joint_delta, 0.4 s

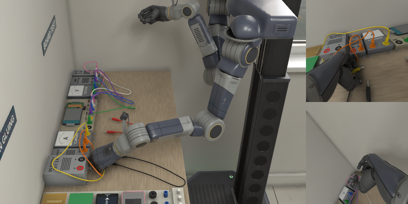R joints -79 40 51 141 -66 -78 72, 434 -195 332, 89 19 -42, 21 -98 0, 10, tips 18 29 107, 18 65 108, 7 43 74, -10 40 66, -21 39 59. L joints 35 28 -7 71 35 -70 -12, 569 344 -4, 7 -41 -91, -98 -19 1, 6, tips 17 -32 106, 18 -62 107, 6 -44 74, -10 -40 66, -22 -39 60. Torso joints 615. Base. Camera 432 1468 999, -3 -83 -55, -100 3 1

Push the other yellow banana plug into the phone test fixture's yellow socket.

R500500500499500500500500t500500500i500500500m500500500l500500499 L501500500497499500499494t500495500i500504500m500500500r500500499l500500500 B500500500
